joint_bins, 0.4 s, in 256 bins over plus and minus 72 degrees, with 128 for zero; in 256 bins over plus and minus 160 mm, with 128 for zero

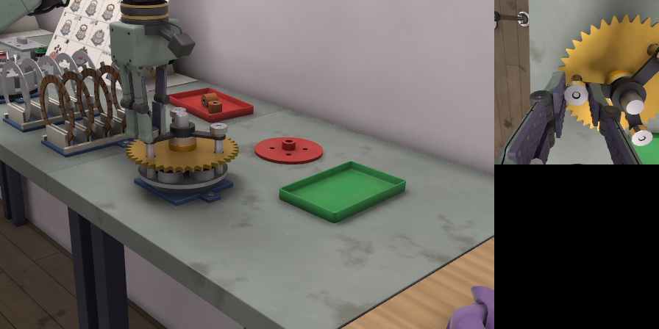R joints -16 104 68 123 65 100 -16, 463 -273 111, 0 0 -100, 99 -10 0, 24. Torso joints 581. Base. Camera -193 -908 417, 76 53 -38, 58 -81 1

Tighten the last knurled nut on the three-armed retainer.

128 128 128 128 128 128 217 27 128 128 128 128
